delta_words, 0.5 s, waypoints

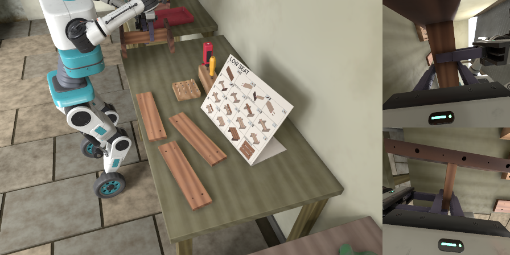R -221 841 1584, 0 100 0, 21 0 -98, 20. L -254 830 1581, 22 0 -98, 0 -100 0, 68. Base. Camera 998, 0 70 71, 100 0 0

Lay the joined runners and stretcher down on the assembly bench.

R near 1 ccw 1 close 11 L left 2 up 2 away 5 tipaway 0 open 18 B500500500
